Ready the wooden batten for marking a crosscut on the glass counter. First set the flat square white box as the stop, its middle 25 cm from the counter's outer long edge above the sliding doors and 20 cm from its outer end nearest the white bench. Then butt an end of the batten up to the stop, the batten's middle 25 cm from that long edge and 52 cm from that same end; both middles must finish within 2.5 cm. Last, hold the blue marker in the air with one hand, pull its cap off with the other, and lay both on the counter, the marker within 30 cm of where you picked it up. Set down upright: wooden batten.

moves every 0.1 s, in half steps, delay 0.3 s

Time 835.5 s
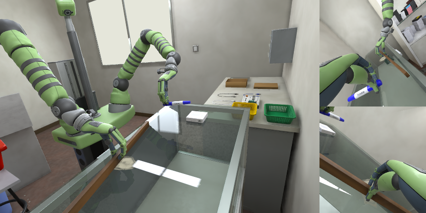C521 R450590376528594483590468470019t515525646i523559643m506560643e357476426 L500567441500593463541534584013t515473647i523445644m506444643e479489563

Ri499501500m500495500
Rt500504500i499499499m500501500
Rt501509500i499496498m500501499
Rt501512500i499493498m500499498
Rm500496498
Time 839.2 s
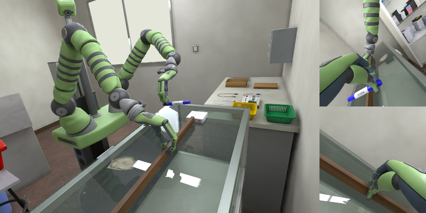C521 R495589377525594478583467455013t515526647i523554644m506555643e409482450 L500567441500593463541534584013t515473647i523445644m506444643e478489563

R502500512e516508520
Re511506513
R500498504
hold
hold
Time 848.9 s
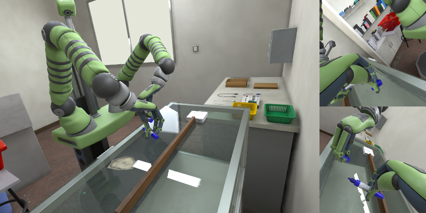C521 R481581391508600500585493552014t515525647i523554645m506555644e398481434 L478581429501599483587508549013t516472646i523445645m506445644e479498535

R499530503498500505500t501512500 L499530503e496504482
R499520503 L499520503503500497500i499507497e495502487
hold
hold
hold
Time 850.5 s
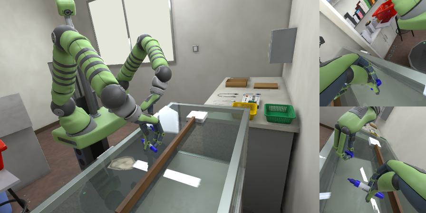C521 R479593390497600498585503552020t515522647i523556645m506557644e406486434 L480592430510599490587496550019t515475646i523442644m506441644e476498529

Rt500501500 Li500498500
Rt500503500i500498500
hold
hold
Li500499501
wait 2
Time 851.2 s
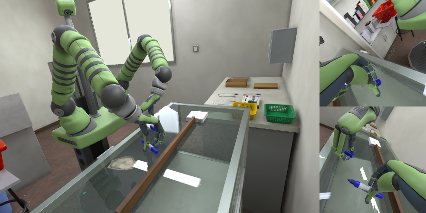C521 R479593390497600498585503552027t515519647i523562644m506562644e406486434 L480592430510599490587497550027t515480647i523438644m506438644e476498529

R499484503t500495500i500506500m500506500 L499484503t500506500i500492500m500494500
R498466501t500489500i500511500m500511500 L499466503t500512499i500485500m500488500
R492434496503500497500i500510500e478486508 L499436509497500503500i500488500
R480410492506500493500t500494499e459478505 L499412522495500508500i500496500
R461396480511500483500e432470489 L502396546490500519500i500501500
R439392469516500473500e410470472 L504392567484502527500i500502500
R425400460520500467500 L505398581480502533500t500501500
R423412458522500466500 L505412583481504535500
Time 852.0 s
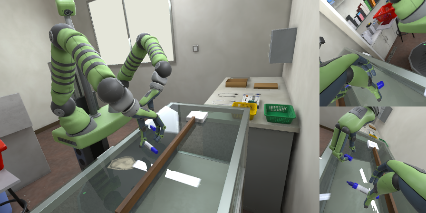C521 R478585390499600499585501552048t515509646i523573644m506573644e403483435 L480585431508599489587498550050t515490646i523425644m506427644e475496532

R436430466519500471500 L505430571483502530500
R454450474514500480500 L504452552487502522500
R474470486 L501472532
L499486515
R494494500501500497500
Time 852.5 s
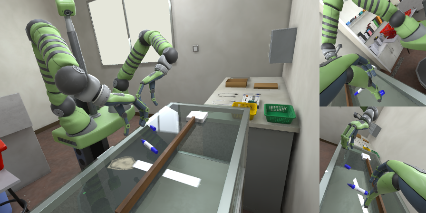C521 R467566383518598511583479551048t515509646i523573644m506573644e385478429 L480566444489597477586521547050t515492646i523426644m506427644e478491551

hold
hold
hold
hold
hold
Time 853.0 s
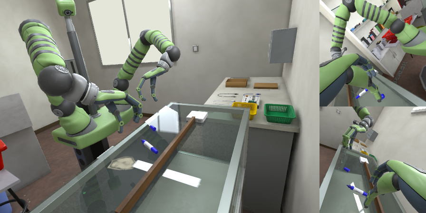C521 R464563381523596514582473550048t515509646i523573644m506573644e381478427 L480563447483595474584527546050t515492646i523426644m506427644e479491555

hold
hold
hold
hold
hold
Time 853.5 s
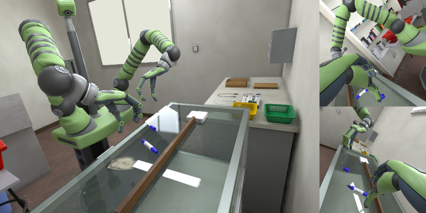C521 R464563382523596514582473550048t515509646i523573644m506573644e381478427 L480562447483595474584527546050t515492646i523426644m506427644e479491555

hold
hold
hold
hold
hold
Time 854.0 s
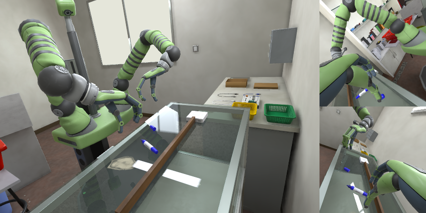C521 R464563382523596514582473550048t515509646i523573644m506573644e381478427 L480563447483595474584527546050t515492646i523426644m506427644e479491555

done
